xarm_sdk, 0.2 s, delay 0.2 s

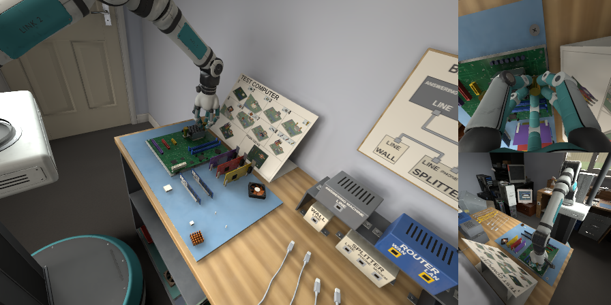R 694 89 75, -1 0 -100, 43 -90 0, 25, tips 0 -21 146, 19 -7 146, 12 17 147, -12 16 147, -19 -6 147. Base. Camera 206 -556 581, 57 54 -62, 77 -62 17
arm.set_servo_cartesian([693.9, 89.1, 75.3, 179.9, 0.4, 25.2])
arm.set_gripper_position(134)
arm.move_thumb(0.0, -20.5, 146.3)
arm.move_index(19.3, -6.6, 146.4)
arm.move_middle(12.1, 16.5, 146.9)
arm.move_ring(-11.9, 16.4, 146.6)
arm.move_little(-19.1, -6.0, 146.8)
base.move(0.0, 0.0, 0.0)

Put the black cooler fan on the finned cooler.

arm.set_servo_cartesian([693.6, 89.1, 97.2, 179.9, 0.4, 25.2])
arm.set_gripper_position(131)
arm.move_thumb(0.0, -20.8, 146.5)
arm.move_index(19.1, -6.7, 146.5)
arm.move_middle(12.7, 16.5, 146.4)
arm.move_ring(-11.8, 16.0, 146.4)
arm.move_little(-19.8, -5.8, 146.1)
base.move(0.1, 0.0, 0.0)
